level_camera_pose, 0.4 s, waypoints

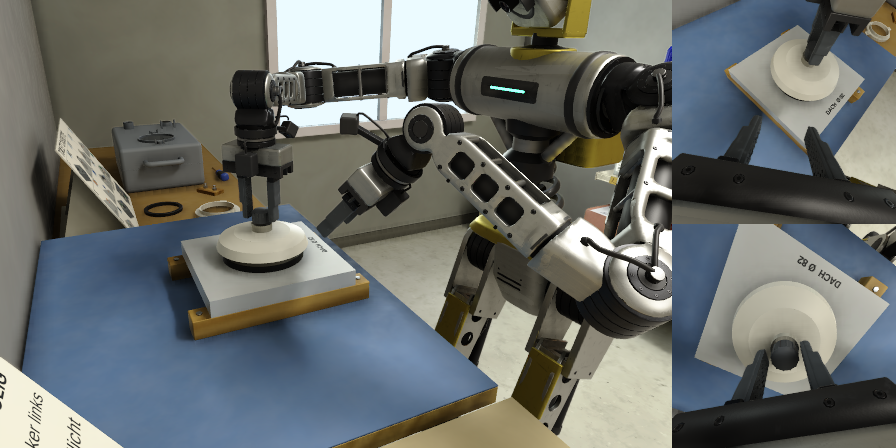R -130 313 829, 1 100 0, 93 -1 -38, 41. L 5 280 708, -57 74 34, 52 0 86, 54. Base. Camera 457, 0 37 93, 100 -1 0
R468578457501600500593499462041 L501570427443574534552500586054 B500500500

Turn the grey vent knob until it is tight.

R468578457501600500592499462027
